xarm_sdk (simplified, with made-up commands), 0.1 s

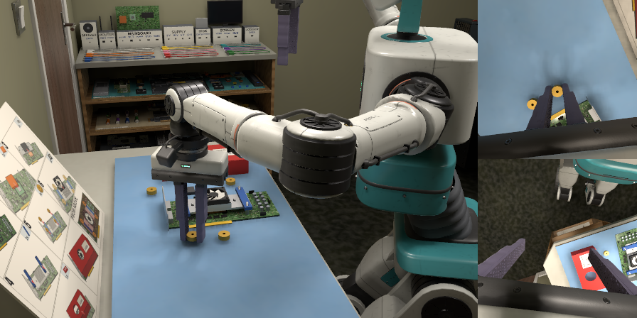R 339 -155 1126, 0 0 -100, 0 100 0, 128. L 424 333 885, 1 0 -100, 100 7 1, 20. Base. Camera 137 1061 1393, 24 -88 -41, -97 -26 0
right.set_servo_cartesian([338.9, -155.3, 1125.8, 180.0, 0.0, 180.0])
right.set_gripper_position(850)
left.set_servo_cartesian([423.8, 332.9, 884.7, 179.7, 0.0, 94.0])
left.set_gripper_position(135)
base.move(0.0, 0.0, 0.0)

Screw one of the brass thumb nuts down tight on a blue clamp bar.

left.set_servo_cartesian([423.8, 332.9, 902.7, 179.7, 0.0, 94.0])
left.set_gripper_position(84)
base.move(-0.1, 0.0, 0.0)
